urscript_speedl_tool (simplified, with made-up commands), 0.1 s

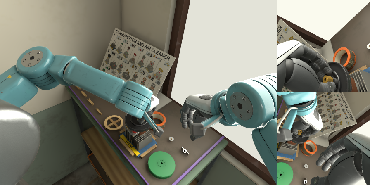R 147 355 283, 0 100 0, -16 0 99, 22, tips 15 28 125, 24 65 125, 7 66 126. L 33 454 407, -18 97 17, -53 5 -85, 14, tips 16 -32 124, 24 -62 125, 6 -61 125. Base. Camera 620, 2 64 77, 100 -4 0

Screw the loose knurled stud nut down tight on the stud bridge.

right: speedl(in_tool([0.000, 0.000, 0.000, 0.00, 0.00, 0.00]), a=5)
right: rq_move(195)
right: set_thumb([0.000, 0.000, 0.000])
right: set_index([0.000, 0.000, 0.000])
right: set_middle([0.000, 0.000, 0.000])
left: speedl(in_tool([0.001, 0.004, 0.001, 0.21, 0.06, 0.91]), a=5)
left: rq_move(223)
left: set_thumb([0.006, -0.067, -0.020])
left: set_index([-0.005, 0.015, -0.015])
left: set_middle([0.000, 0.015, -0.020])
set_base([0.000, 0.000, 0.00])
